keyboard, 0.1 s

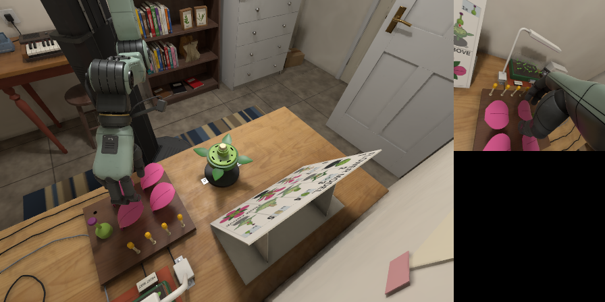R -218 481 269, 1 100 0, -4 0 -100, 50, tips 19 21 148, 31 90 150, 8 91 150, -13 48 79. Base. Camera 1470, 3 78 63, 100 -4 0

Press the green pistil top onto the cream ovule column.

> a19 f2 s13
